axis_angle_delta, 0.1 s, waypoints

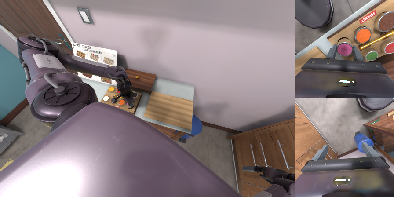R 394 -429 104, 0 0 -100, 0 100 0, 110. L 291 380 70, 0 0 -100, 23 97 0, 49. Base. Head 40 58. Camera 106 45 726, 40 34 -85, 64 -77 0

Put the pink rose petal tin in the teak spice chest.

right position: 0.0 0.0 0.0; rotation: 0.54 -0.84 0.10 0.1
left position: 0.0 0.0 0.1; rotation: 0.78 0.23 -0.58 0.1; gripper: 4.1
base: 0.0 0.0 0.0
head: -0.5 0.0
